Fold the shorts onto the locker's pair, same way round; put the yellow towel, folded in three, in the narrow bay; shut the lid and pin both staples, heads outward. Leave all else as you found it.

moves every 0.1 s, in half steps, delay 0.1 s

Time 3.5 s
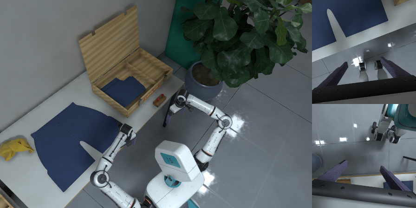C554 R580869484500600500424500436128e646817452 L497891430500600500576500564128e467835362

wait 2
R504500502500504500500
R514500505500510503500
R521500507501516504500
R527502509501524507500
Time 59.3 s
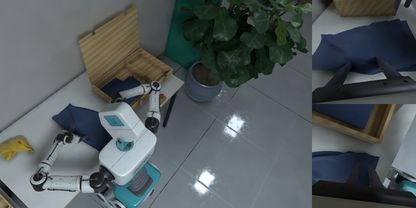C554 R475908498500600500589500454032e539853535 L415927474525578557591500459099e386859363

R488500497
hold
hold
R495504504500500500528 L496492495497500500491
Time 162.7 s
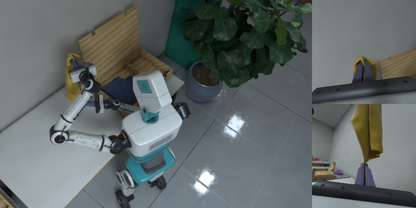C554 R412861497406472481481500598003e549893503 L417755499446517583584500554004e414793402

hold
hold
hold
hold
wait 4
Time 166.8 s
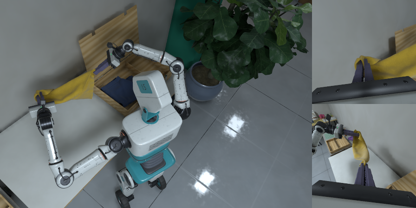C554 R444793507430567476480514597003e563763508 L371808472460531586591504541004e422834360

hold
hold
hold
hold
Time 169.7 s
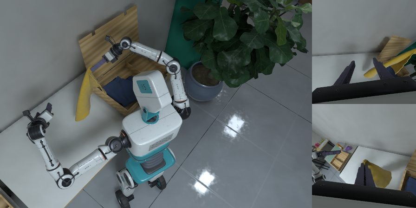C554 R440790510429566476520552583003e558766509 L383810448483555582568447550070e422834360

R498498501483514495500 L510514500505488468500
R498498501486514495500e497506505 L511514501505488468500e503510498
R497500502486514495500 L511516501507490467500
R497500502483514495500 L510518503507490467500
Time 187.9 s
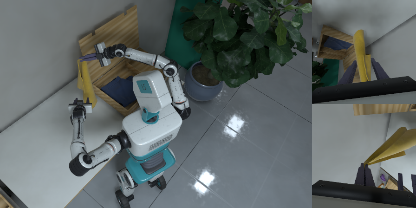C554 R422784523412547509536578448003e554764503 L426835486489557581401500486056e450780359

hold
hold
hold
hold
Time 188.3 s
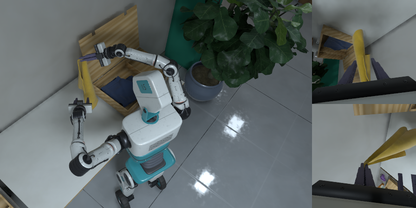C554 R422784523412547509536578448003e554764503 L426835486489557581401500486056e450780359

hold
hold
hold
hold
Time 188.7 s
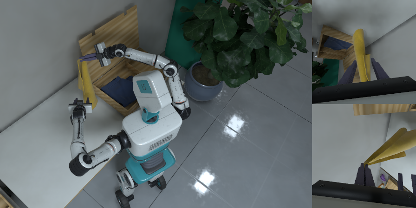C554 R422784523412547509536578448003e554764503 L426835486489557581401500486056e450780359

hold
hold
hold
hold
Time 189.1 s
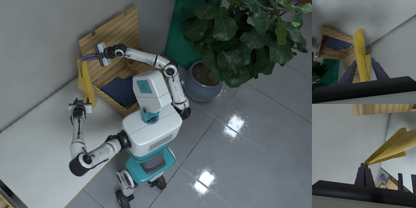C554 R422784523412547509536578448003e554764503 L426835486489557581401500486056e450780359

hold
hold
hold
hold
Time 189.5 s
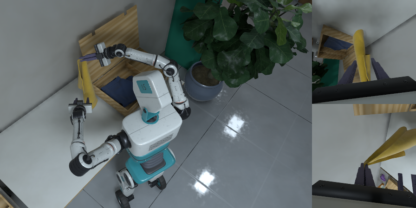C554 R422784523412547509536578448003e554764503 L426835486489557581401500486056e450780359

hold
hold
hold
hold
hold
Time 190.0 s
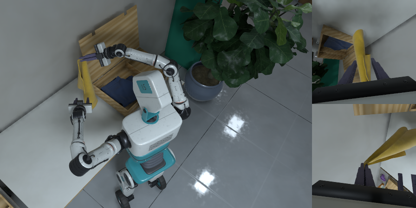C554 R422784523412547509536578448003e554764503 L426835486489557581401500486056e450780359

hold
hold
hold
hold
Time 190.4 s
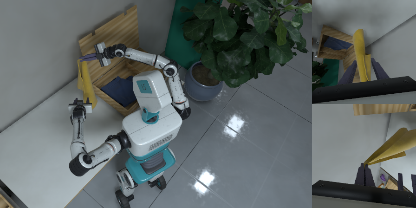C554 R422784523412547509536578448003e554764503 L426835486489557581401500486056e450780359

L499504508500500500490
L499510518
L498518527
L499522534
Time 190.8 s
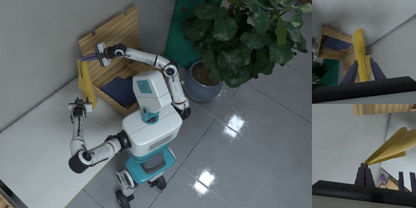C554 R422784523412547509536578448003e554764503 L425837490489557581401500487046e448776364

L497524538
L497524538
L497522535
L497522535
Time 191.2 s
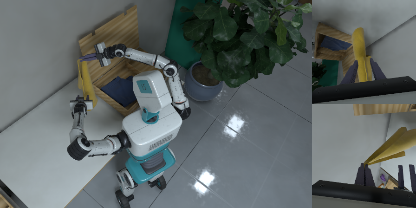C554 R422784523412547510536578448003e554764503 L425842498489557581401500486046e445770377

L497522535
L498524537
L498524537
L497522535e482496552
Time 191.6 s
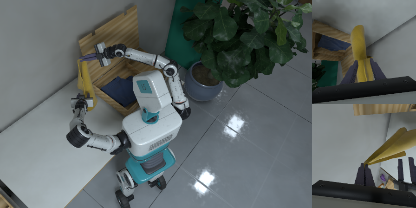C554 R422784523412547510536578448003e554764503 L424848506489557581401500486046e443766391

L496520531e478502540
L495516527e482506532
L499512518e486506521
L499508511
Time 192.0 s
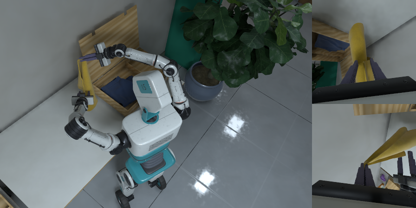C554 R422784523412547509536578448003e554764503 L423851512489557581401500486046e439767398

L499504506
hold
hold
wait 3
L502498499
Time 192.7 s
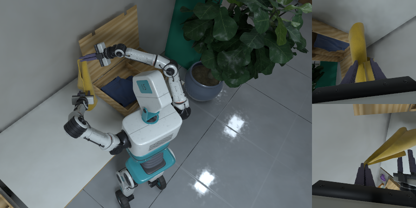C554 R422784523412547509536578448003e554764503 L423852513489557581401500486046e438767399

hold
hold
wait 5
L500500500500500500460
L500500500500500500460
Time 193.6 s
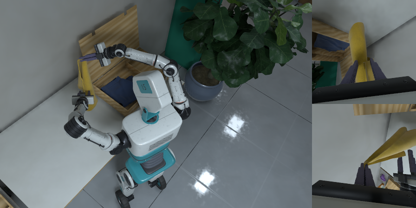C554 R422784523412547509536578448003e554764503 L423852513489557581401500486046e438767399

L500500500500500500460
L500500500500500500460
hold
hold
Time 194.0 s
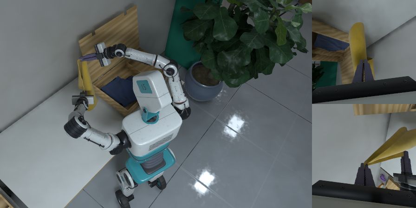C554 R422784523412547509536578448003e554764503 L423852513489557581401500486004e438767399

hold
hold
hold
hold
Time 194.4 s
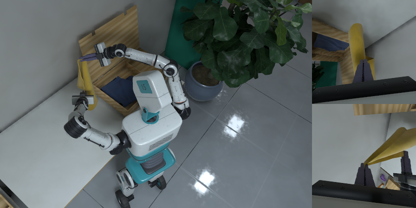C554 R422784523412547509536578448003e554764503 L423852513489557581401500486003e438767399

hold
hold
hold
hold
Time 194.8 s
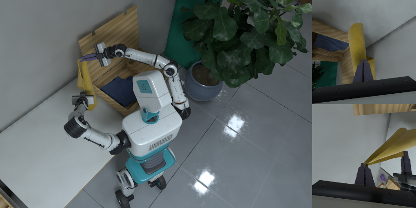C554 R422784523412547509536578448003e554764503 L423852513489557581401500486003e438767399

hold
hold
hold
hold
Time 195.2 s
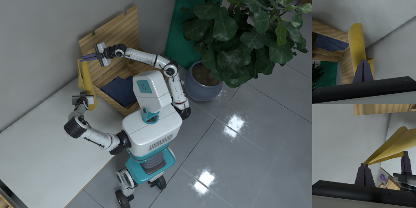C554 R422784523412547509536578448003e554764503 L423852513489557581401500486003e438767399

hold
hold
hold
hold
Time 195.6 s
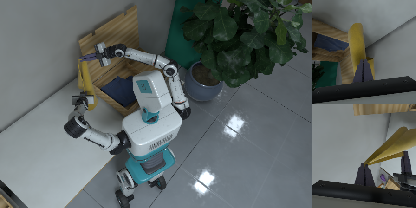C554 R422784523412547509536578448003e554764503 L423852513489557581401500486003e438767399

hold
hold
hold
hold
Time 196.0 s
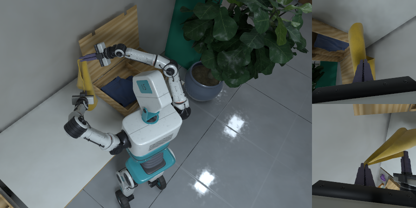C554 R422784523412547509536578448003e554764503 L423852513489557581401500486003e438767399

hold
hold
hold
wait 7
R502500499 L495494491500502500500
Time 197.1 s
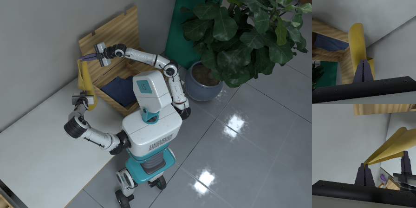C554 R422784523412547509536578448003e554764503 L423852513489557581401500486003e438767399

R505500496497498500500 L491488479499504498500
R508500494496498498500 L487482467499506498500
R508502494495498497500 L484478460497508500500
R508502491493498498500 L483476455496510498500e485540423
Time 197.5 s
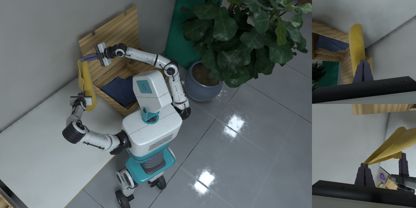C554 R423784523413548507537576447003e555764504 L421849507492558581400501490003e437771387

R509502493493498498500 L481474454496510498500
R509504493495498497500 L480474452496508498500
R511506491493496495500 L484474454496510498500
R511506491492496496500 L485474456496510498500
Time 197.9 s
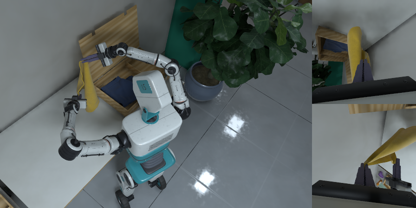C554 R425785521414550503540573445003e556764505 L417843497499560580400502497003e435782371

R509506493493498498500 L485474456498510497500
R512506493495498497500 L487472454498510497500
R513504490493496495500 L487472451497512500500e496548460
R513506490493494495500 L487472451498512501500e496550462
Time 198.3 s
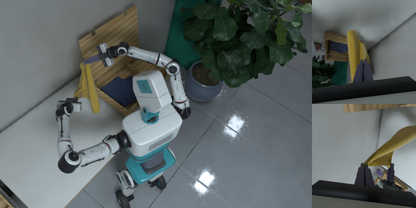C554 R428786519415553499544569442003e558764507 L414837486506561579400504505003e435792361

R510510490493492495500 L489472453501512502500e497552467
R509512488493492495500 L490472455504514502500e498550471
R510510487495492497500 L491470453504514502500e497548477
R510514484493492495500 L493470452501514502500e498544478
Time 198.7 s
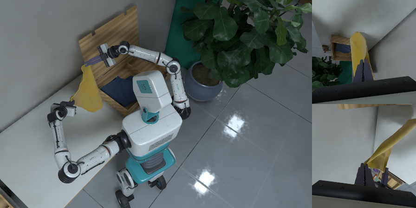C554 R430788516417555492549565442003e559766510 L412830476513559579401502515002e434803354

R510516484493492495500 L493470452502514503500e496540485
R509518485495492494500 L493472452502514503500e496538488
R508518484495490494500 L495472451501514502500e500526490
R508518481493490495500 L495470451501514502500e496524495
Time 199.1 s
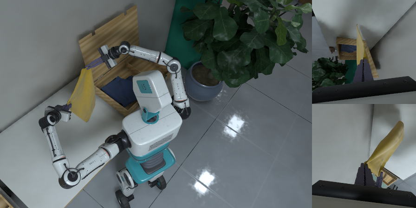C554 R432792513420558484555560443003e559767512 L410824465520558579403499524002e434810351

R509520483493492495500 L496468452502512503500e496524495
R508522481495492494500 L497470451502512503500
R508520481495492494500 L499472453502514503500e494520499
R508520484496494495500 L498474458503512500500e488524504
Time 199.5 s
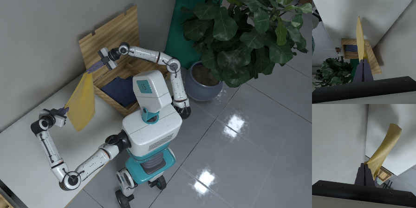C554 R434796508424560476561556444003e559769515 L410817454526557578406497533002e434815350

R506516488498494497500 L498478466503510500500e489514506
R505512493498496497500 L501484472501508502500
R504508499 L500488480
L499494488500502500500
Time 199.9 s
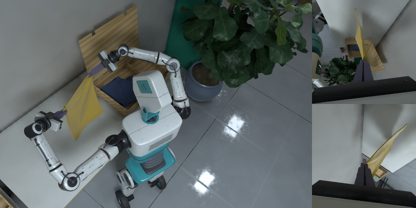C554 R435800505426561471565553445003e559770516 L410813448531556577408496540002e433817351

hold
hold
hold
hold
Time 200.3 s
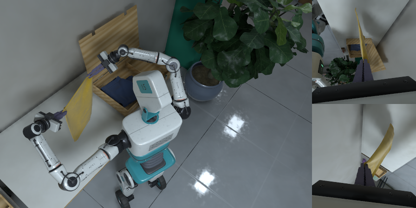C554 R435800505426561471565552445003e559770516 L410813447531556577409496540002e432817351

hold
hold
hold
hold
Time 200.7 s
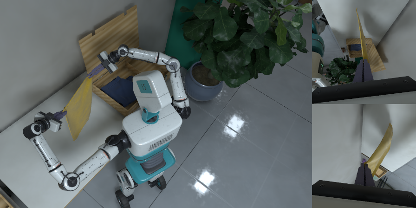C554 R435800505426561471565552445003e559770516 L410813447531556577409496540002e432817351

hold
hold
hold
hold
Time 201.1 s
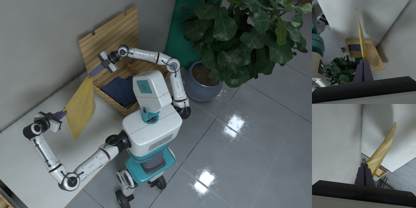C554 R435800505426561471565552445003e559770516 L410813447531556577409496540002e432817351

hold
hold
hold
hold
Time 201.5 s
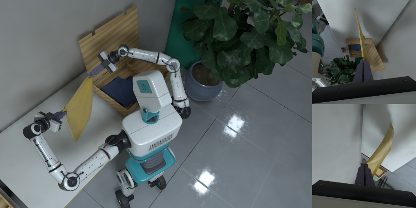C554 R435800505426561471565552445003e559770516 L410813447531556577409496540002e432817351

hold
hold
hold
hold
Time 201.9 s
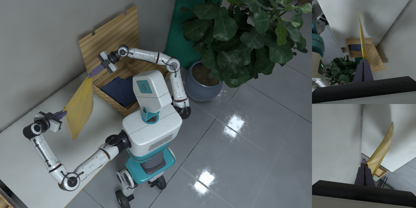C554 R435800505426561471565552445003e559770516 L410813447531556577409496540002e432817351

hold
hold
hold
hold
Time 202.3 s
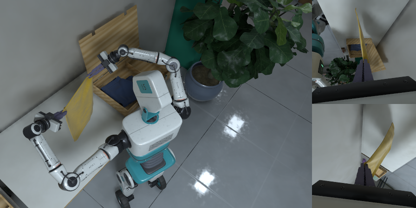C554 R435800505426561471565552445003e559770516 L410813447531556577409496540002e432817351

hold
hold
hold
hold
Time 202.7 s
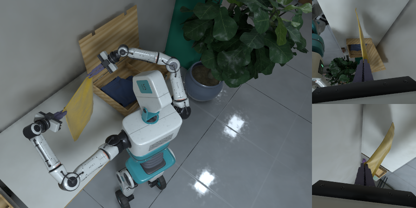C554 R435800505426561471565552445003e559770516 L410813447531556577409496540002e432817351

hold
hold
hold
hold
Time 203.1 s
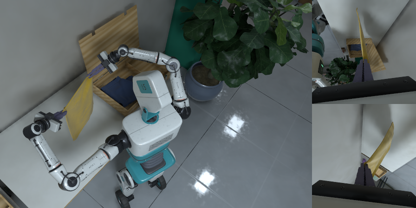C554 R435800505426561471565552445003e559770516 L410813447531556577409496540002e432817351

hold
hold
hold
hold
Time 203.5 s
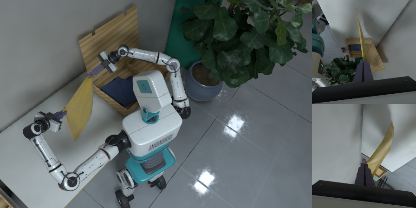C554 R435800505426561471565552445003e559770516 L410813447531556577409496540002e432817351

hold
hold
hold
hold
R505496513 L498494507498500507500
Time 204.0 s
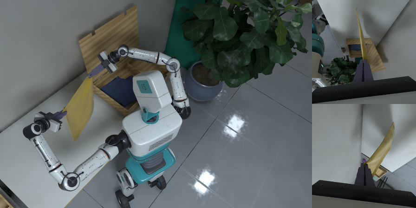C554 R435800505426561471565552445003e559770516 L410813447531556577409496540002e432817351

R509494518 L496490518496500511500
R513490526502506499500 L493486531492500516500
R513488530504506499500 L492482539492500522500
R514488527504506499500 L492482539492500522500e462494545
